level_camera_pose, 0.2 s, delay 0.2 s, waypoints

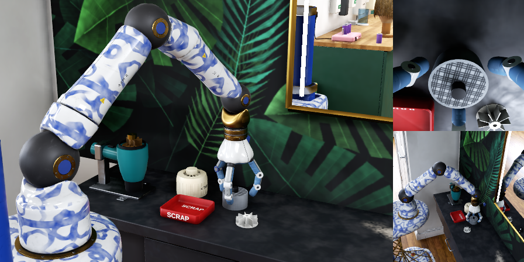R 99 595 1376, 1 100 0, 63 -1 -78, 73, tips 0 -45 146, 39 22 147, -38 23 146. Base. Camera 1481, 0 30 95, 100 0 0
R525649594501600500563499422073t500500500i500500500m500500500 B500500500

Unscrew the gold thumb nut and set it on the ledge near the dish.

R522641595501600500563499422054t500512500i490494500m510494500
